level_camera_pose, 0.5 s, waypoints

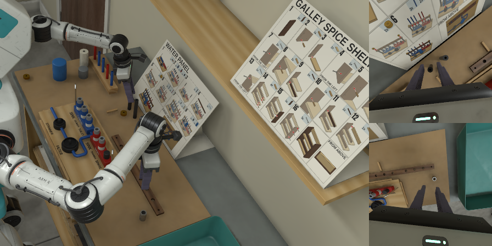R 61 1249 997, 0 100 -1, 20 -1 -98, 33. L -14 1358 1525, 26 97 -1, -1 0 -100, 43. Base. Camera 1452, 11 69 71, 99 -15 0
R515812499500600499520499402033 L496839631526597499499500400043 B500500500

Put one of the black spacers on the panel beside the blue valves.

L496839631526597499499500400000
